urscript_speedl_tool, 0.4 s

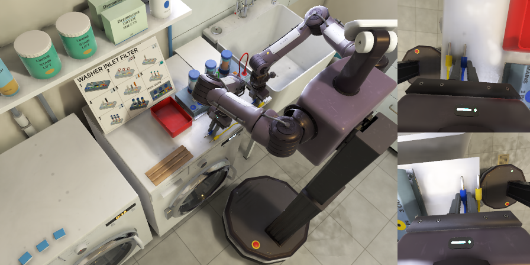R 353 1306 979, 13 98 11, 64 0 -76, 15. L 124 1305 786, -28 93 -24, -65 0 76, 15. Base. Camera 1320, 4 86 51, 100 -5 0

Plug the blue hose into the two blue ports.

speedl(in_tool([0.002, -0.001, -0.018, 0.00, -0.03, 0.01]), a=5) # right
rq_move(255) # right
speedl(in_tool([0.008, 0.002, -0.015, 0.01, -0.01, -0.01]), a=5) # left
rq_move(255) # left
set_base([0.000, 0.000, 0.000])
